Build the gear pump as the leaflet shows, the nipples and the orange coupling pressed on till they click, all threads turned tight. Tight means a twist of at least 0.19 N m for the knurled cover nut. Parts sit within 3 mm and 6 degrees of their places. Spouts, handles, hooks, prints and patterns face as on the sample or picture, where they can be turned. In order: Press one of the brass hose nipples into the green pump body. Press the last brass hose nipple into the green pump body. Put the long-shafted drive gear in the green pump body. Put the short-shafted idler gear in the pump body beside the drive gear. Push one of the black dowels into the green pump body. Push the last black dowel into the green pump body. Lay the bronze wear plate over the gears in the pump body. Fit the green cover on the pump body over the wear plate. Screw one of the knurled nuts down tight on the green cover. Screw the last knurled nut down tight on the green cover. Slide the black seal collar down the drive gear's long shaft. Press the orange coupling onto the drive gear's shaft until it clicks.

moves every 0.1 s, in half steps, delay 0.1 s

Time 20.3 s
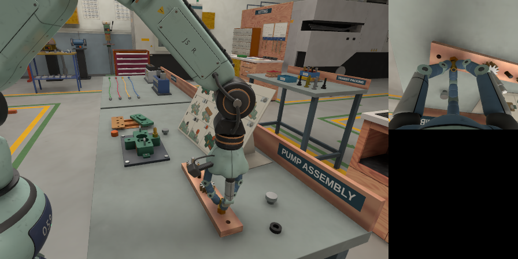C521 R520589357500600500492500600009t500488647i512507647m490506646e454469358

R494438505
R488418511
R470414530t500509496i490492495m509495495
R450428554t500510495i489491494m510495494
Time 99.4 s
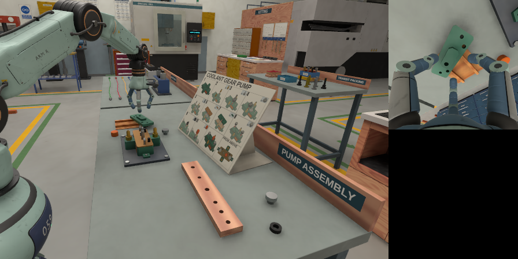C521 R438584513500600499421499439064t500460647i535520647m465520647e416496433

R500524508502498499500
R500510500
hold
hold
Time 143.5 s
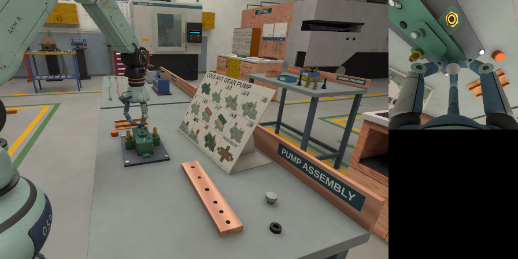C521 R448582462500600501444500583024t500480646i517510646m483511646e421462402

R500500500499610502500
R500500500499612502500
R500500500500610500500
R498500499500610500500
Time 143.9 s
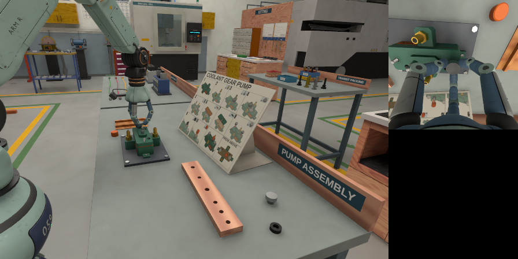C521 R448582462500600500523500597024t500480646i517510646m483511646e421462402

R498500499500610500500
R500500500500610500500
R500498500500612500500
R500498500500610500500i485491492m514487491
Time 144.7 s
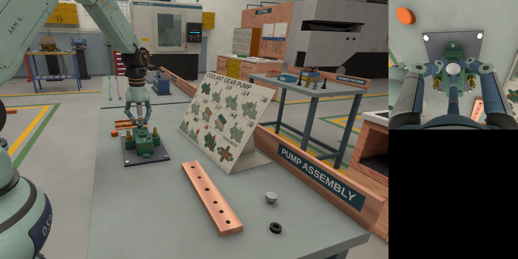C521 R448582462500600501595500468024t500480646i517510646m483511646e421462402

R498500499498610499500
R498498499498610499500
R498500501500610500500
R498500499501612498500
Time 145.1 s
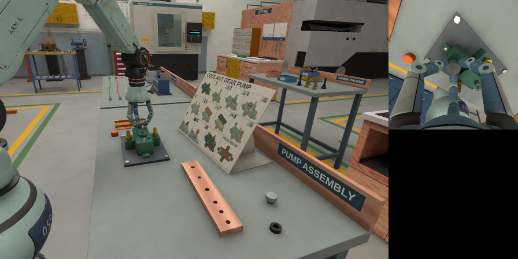C521 R448582462500600500531500405024t500480646i517510646m483511646e421462402

R498498499500604500500
R498498501500566500500
R499500502500524500500
hold
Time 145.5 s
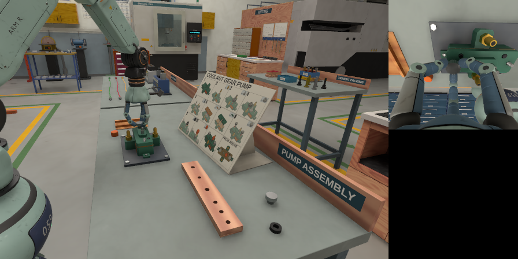C521 R448582462500600501482501402024t500480646i517510646m483511646e421462402

hold
R498500501500494500500t500507498i492495497m507493496
R498500501500482500500t500499500i499500500m501500500
R498500501500444500500t500498500i502501500m498501500
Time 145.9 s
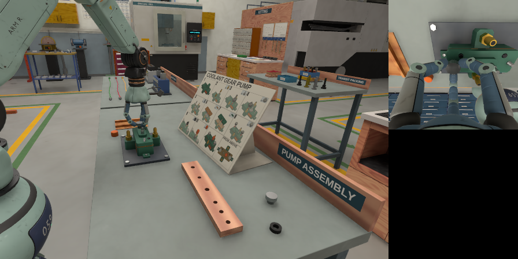C521 R448582462500600501486501401025t500479647i518511647m482511647e421462402

R500502500500404500500t500496500i504502500m497502500
R500502500500382500500t500496500m496502500
R500500500500382500500t500497500m497502500
R500500500500384500500t500498500i502501500
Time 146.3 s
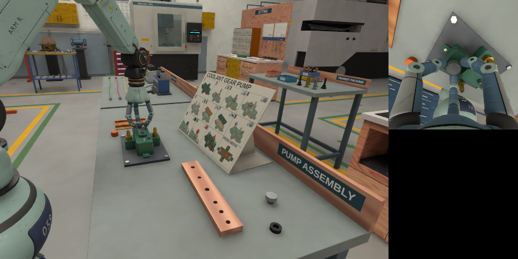C521 R448582462500600501560500420034t500475647i521513647m479513647e421462402

R500500500500382500500m498500500
R500500500500384500500t500499500m499500500
R500500500500382500500
R500500500500384500500
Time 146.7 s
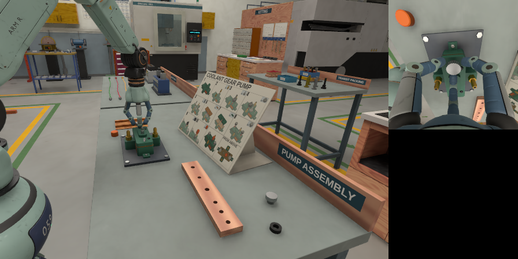C521 R448582462500600501600500496036t500474647i522513647m477513647e421462402

R500500500500382500500
R500500500500382500500
R500500500499382502500
R500500500499384502500
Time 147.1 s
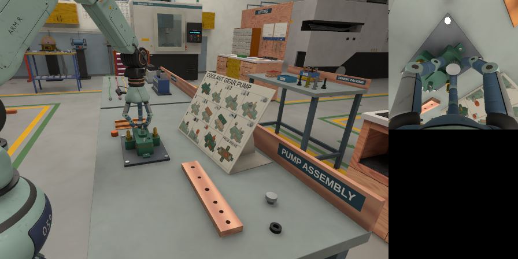C521 R448582462500600501574499568036t500474647i522513647m477513647e421462402

R500500500500384500500
R500500500500384500500
R500500500500382500500
R500500500500382500500
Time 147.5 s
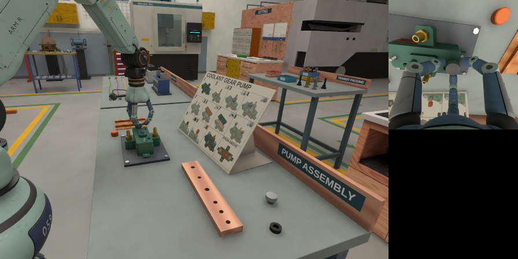C521 R448582462500600500495500600036t500474647i522513647m477513647e421462402

R500500500500384500500
R500500500500384500500
R500500500500382500500
R500500500500382500500
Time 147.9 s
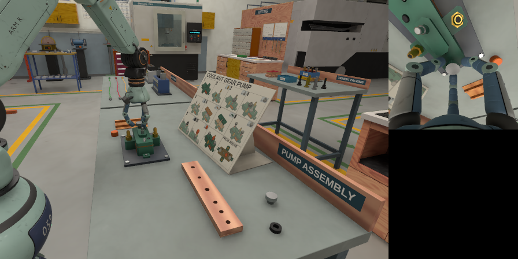C521 R448582462500600500420500560036t500474647i522513647m477513647e421462402

R500500500500384500500
R500500500500382500500
R500500500500382500500
R500500500500382500500
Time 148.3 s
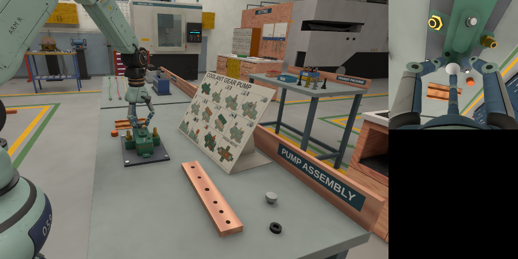C521 R448582462500600500403500476036t500474647i522513647m477513647e421462402

R500500500500390500500
R500500500500430500500
hold
hold
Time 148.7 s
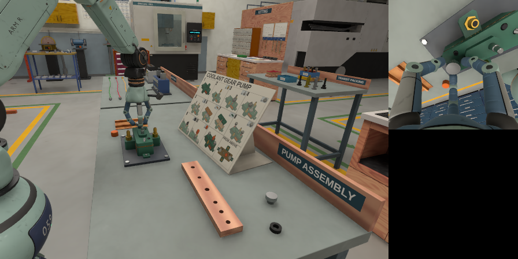C521 R448582462501600500436500423036t500474647i522513647m477513647e421462402

hold
R500498500500504500500t500505500i495497500m504497500
R500498500500516500500
R500500500500550500500t500505500i495497500m504497500
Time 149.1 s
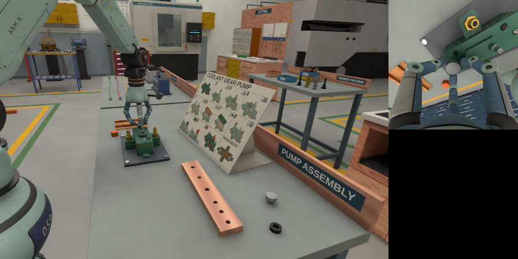C521 R448582462501600500434500425033t500476647i521513647m479512647e421462402

R500502500500586500500t500505500i495497500m505498500
R500500500500604500500t500500499i499499500m505498500
R500500500500608500500t500505498i493496497m506497498
R500500500500608500500t500515493i480489489m517489490
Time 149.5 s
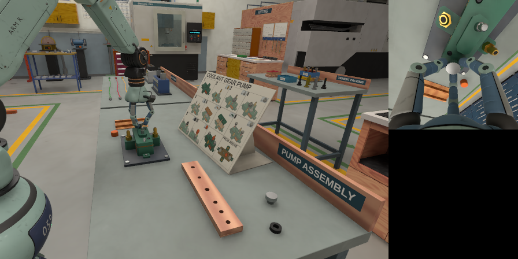C521 R448582462500600500402500479027t500478647i519510648m482511648e421462402

R500500500500606500500t500525487i470484479m527483480
R500500500500608500500t500527485i467482476m530481477
R500500500500606500500i468482476
R500498500500608500500
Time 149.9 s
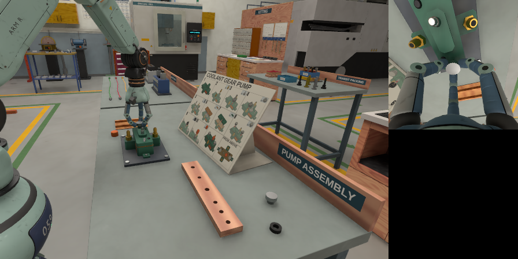C521 R448582462500600500417500556023t500480646i517510646m484510646e421462402

R500498500500610500500
R500498500500608500500
R498498499500608500500
R498498499500608500500
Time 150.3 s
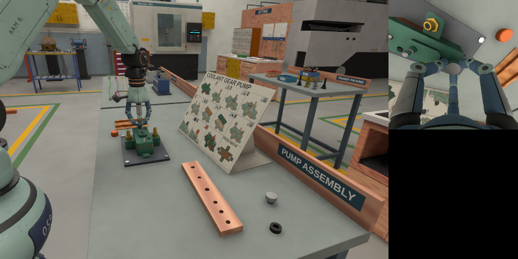C521 R448582462500600500483500598023t500480646i517510646m484510646e421462402

R498498499500610500500
R498498499500608500500
R498498499500608500500
R498498499500608500500
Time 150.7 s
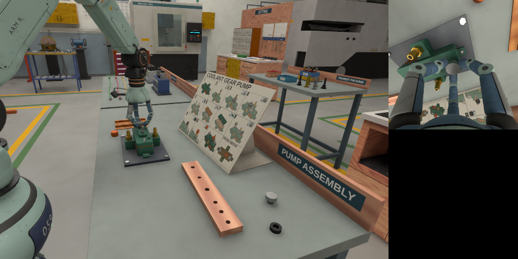C521 R448582462500600500567500574023t500480646i516510646m483510646e421462402

R498498499500606500500
R498498499500584500500i470480477m529481477
R498498499500562500500
R498498499500552500500
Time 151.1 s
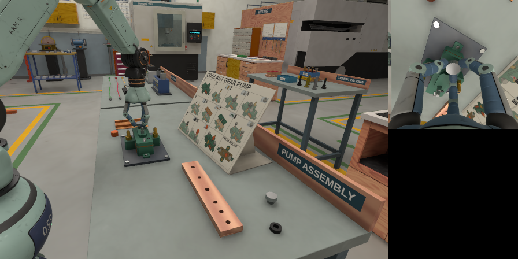C521 R448582462500600500597500525023t500480646i517510646m484510646e421462402

R498498501500550500500
R498498501500548500500
R498498501500550500500
R498498501500550500500
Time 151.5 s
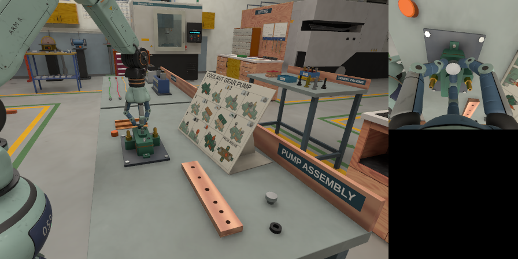C521 R448582462500600500598500482023t500480646i517510646m484510646e421462402

R498498501500550500500
R498498501500550500500
R498498501500552500500
R498498501500550500500
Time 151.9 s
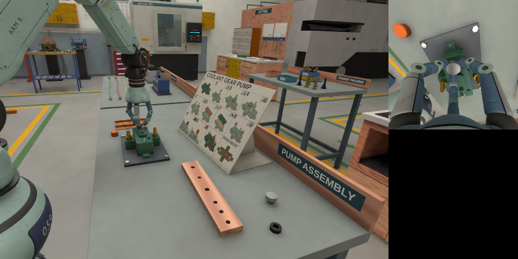C521 R448582462500600500584500446023t500480646i517510646m484510646e421462402

R499498502500550500500
R499498502500548500500t500525486m528479477
R499498502500550500500
R499498502500550500500i468483476m527477477
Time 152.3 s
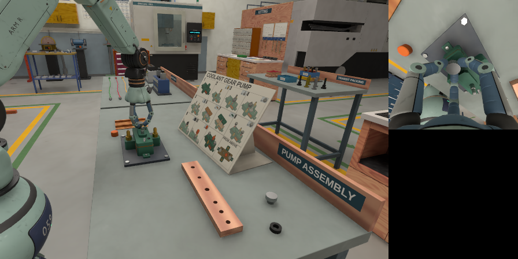C521 R448582462500600500559500419023t500480646i518508646m485512646e421462402

R499498502500552500500
R499498502500550500500i467485477m526476478
R499498502500550500500
R499498502500550500500i466487477m524475478
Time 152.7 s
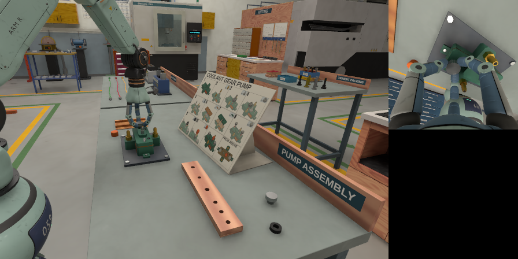C521 R448582462500600500525501403023t500480646i518507646m486512646e421462402

R499498502500550500500
R499498502500552500500
R499498502500548500500
R499498502500530500500m525475477
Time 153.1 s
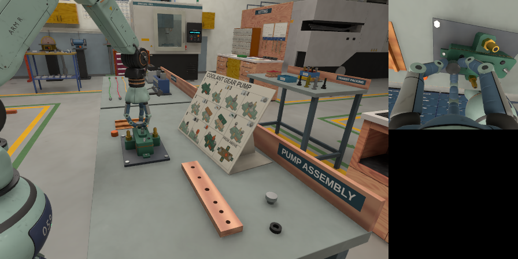C521 R448582462500600501492501400023t500480646i518508646m485511646e421462402

hold
hold
R499496502500496500500t500520490i474488484m522483484
R499496502500484500500t500507497i490496496m507493496
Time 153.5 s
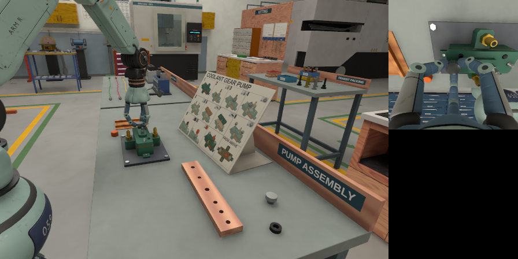C521 R448582462500600501484501401023t500480646i517508646m484511646e421462402

R499498502500448500500t500499500i501500500m499500500
R499498502500412500500t500497500i503501500m498501500
R498498501500396500500t500495500i505500500m497503500
R500500500500390500500
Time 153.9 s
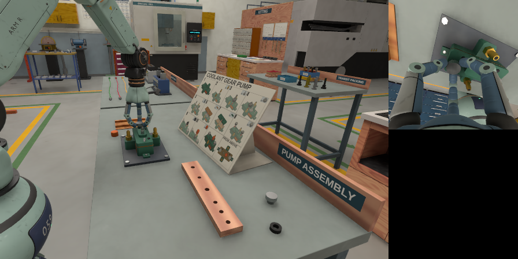C521 R448582462500600500529500404028t500478646i520511647m481511647e421462402

R500500500500390500500t500498500
R500500500500392500500i502501500m498501500
R500500500500392500500t500499500i501502500m498500500
R501500498499390502500
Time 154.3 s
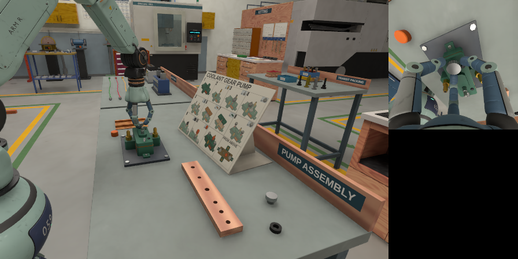C521 R448582462500600500590500455034t500475646i523511647m479514647e421462402

R501500498499392502500
R500500500500392500500i500501500m499500500
R499500502500392500500
R500500500500394500500
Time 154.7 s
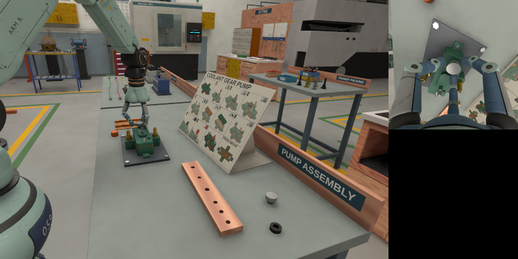C521 R448582462500600500590500544036t500474646i523513647m478513647e421462402

R500500500500392500500
R500500500500400500500
R500500500500438500500
R500500500499478502500
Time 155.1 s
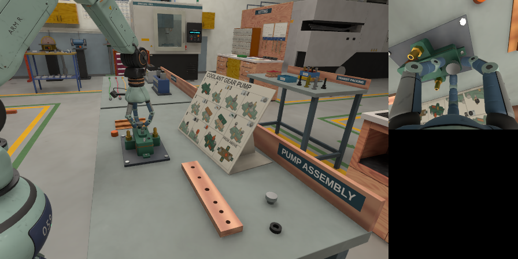C521 R448582462501600500545499589037t500474646i523513647m477513647e421462402

hold
R500500500500500500500
Rt500504501i495497500m504497500
hold
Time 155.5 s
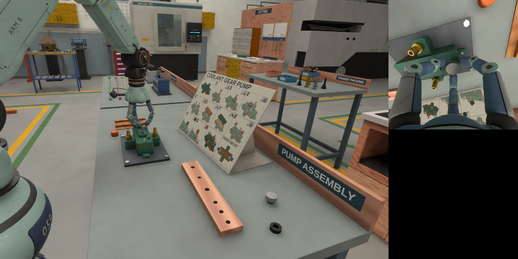C521 R448582462500600500541500591036t500474646i523513647m477513647e421462402

Rt500505500i495497500m504497500
Rt500506500i495497500m505497500
Rt500506500i494497500m501500500
Rt500505498i493496497m507496497
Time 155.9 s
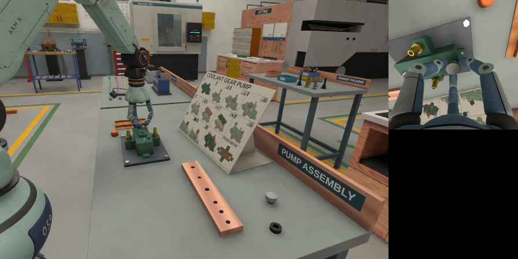C521 R448582462500600500542500591026t500479648i518510648m480511647e421462402

Rt500514492i481489488m519489489
Rt500519489i475486483m525485484
Ri476486484m524486485
Rt500518491i477487485
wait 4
R502498499
hold
Rt500519490i476486484m525486485
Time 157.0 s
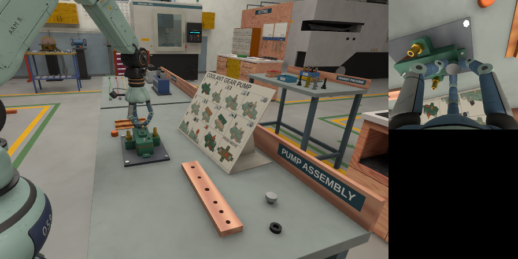C521 R448582462500600500542500591023t500480646i516509647m482510646e421462402

Rt500521489i473484481m527484482
Rt500524487i470483478m530483479
R502496499500504500500t500525486i469482477m531482478
R502496499500522500500
R502498501500542500500
R500496500500550500500
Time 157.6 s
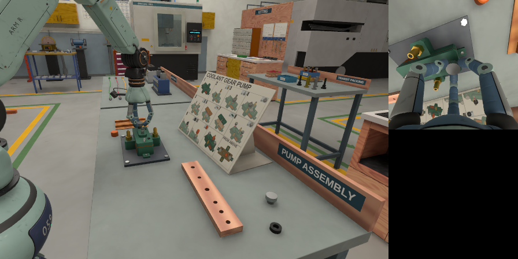C521 R448582462500600500556500583023t500481646i518507646m484512646e421462402

R500496500500550500500i467486476m528480478
R500498500501552498500
R500496500501552498500i466487476m526478479
R500496500500552500500
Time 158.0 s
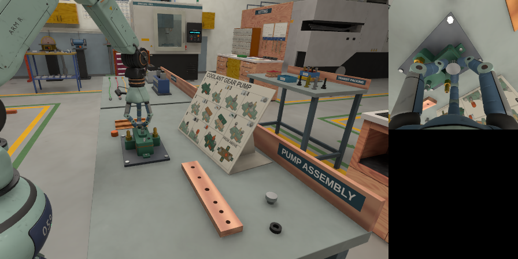C521 R448582462500600500583500556023t500481646i518506646m485512646e421462402

R500496500500552500500
R500496500500550500500i465488476m526477479
R500496500500548500500
R500496500500538500500i464490476m524475479
